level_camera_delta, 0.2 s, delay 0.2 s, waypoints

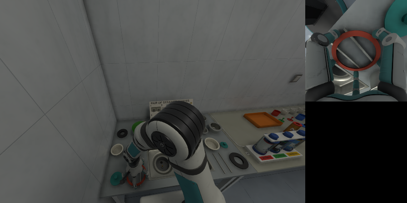R -108 778 284, 0 100 0, -7 0 100, 129, tips 0 -73 147, 69 -23 147, 43 58 146, -43 58 147, -68 -23 146. Base. Camera 1648, 0 57 82, 100 0 0

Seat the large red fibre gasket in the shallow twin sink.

R500480500500500500485t500503500i494503501m496495501r503495501l507503501 B500500500
